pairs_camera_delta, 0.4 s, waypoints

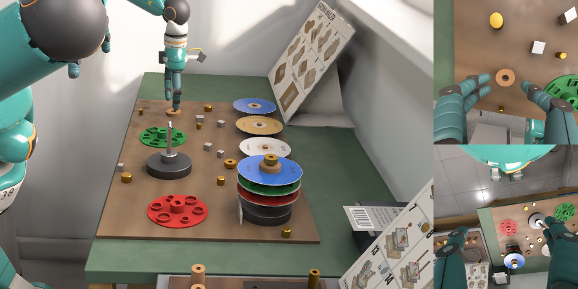R -216 -149 901, -5 90 43, 7 -42 90, 126, tips 0 -75 146, 12 74 147, -12 74 147. L -115 -121 1447, -5 90 43, 20 43 -88, 51, tips 0 35 145, 12 -34 146, -12 -34 146. Base. Camera 567, 5 -90 -43

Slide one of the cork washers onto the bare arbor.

R: grip=-12 thumb thumb_x=+0 thumb_y=+12 thumb_z=+0 index index_x=+0 index_y=-12 index_z=+0 middle middle_x=+0 middle_y=-12 middle_z=+0 | L: position x=-1 y=+4 z=+2 rotation rx=-0.1 ry=+0.1 rz=-0.3 grip=+1 thumb thumb_x=+0 thumb_y=+0 thumb_z=+0 index index_x=+0 index_y=+0 index_z=+0 middle middle_x=+0 middle_y=+0 middle_z=+0 | base forward=+0 left=+0 turn_left=+0.0
